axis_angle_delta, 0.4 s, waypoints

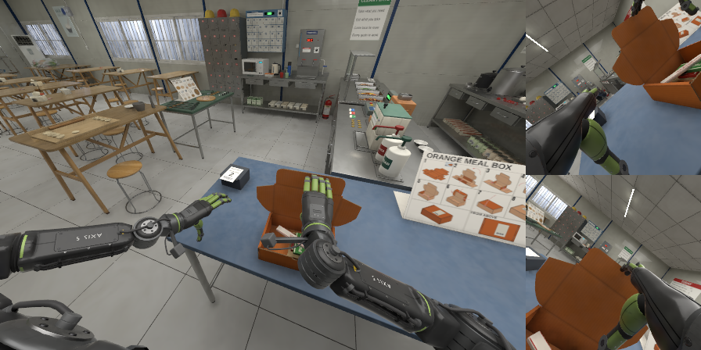R 488 7 232, 66 6 -75, 74 8 66, 96, tips 15 -36 106, 21 130 107, 4 130 108, -13 131 104, -31 125 83. L 443 306 112, 46 -22 -86, -78 35 -51, 96, tips 15 36 106, 21 -130 107, 4 -131 108, -13 -131 104, -29 -121 88. Base. Camera 104 28 627, 76 23 -61, 29 -96 0

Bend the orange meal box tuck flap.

right position: 6.8 0.0 1.1; rotation: 0.09 -1.00 0.04 10.1; thumb: 0.0 0.0 0.1; index: 0.0 -0.1 0.0; middle: 0.0 0.0 0.0; little: 0.0 0.0 0.0
left position: 0.1 0.0 0.0; rotation: -0.61 -0.77 0.19 0.1; thumb: 0.0 0.0 0.0; index: 0.0 0.0 0.0; middle: 0.0 0.1 0.1; ring: 0.0 0.0 0.0; little: -0.1 -0.3 -0.4
base: 0.0 0.0 0.0
